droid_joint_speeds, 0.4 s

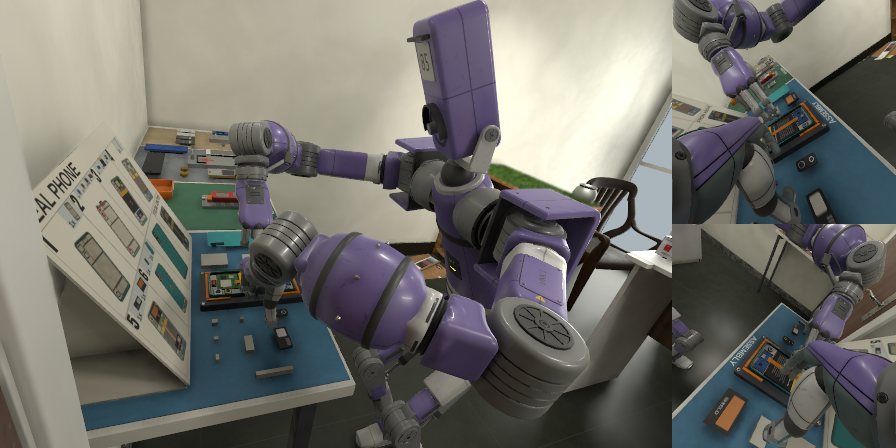R joints 117 34 -65 92 99 -87 -32, 524 -64 63, 0 -16 -99, 0 99 -16, 74, tips 15 3 124, 24 91 125, 6 91 125, -10 40 66. L joints 122 46 -82 94 113 -65 -43, 534 95 31, 1 -3 -100, -7 100 -3, 32, tips 16 -15 108, 16 -79 109, 6 -43 74, -10 -40 66. Torso joints 289. Base. Camera 643 568 442, -38 -82 -42, -93 34 17

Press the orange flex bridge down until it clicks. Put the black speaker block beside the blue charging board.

[0.01, -0.11, -0.02, -0.07, -0.04, 0.02, 0.03, 0.24, 0.000, 0.000, 0.000, 0.000, 0.000, 0.000, 0.000, 0.000, 0.000, 0.000, 0.000, 0.000, -0.06, 0.33, 0.07, 0.18, 0.06, -0.10, -0.13, 0.67, 0.000, 0.000, 0.000, 0.000, 0.000, 0.000, 0.000, 0.000, 0.000, 0.000, 0.000, 0.000, 0.002, 0.000, 0.000, 0.000]
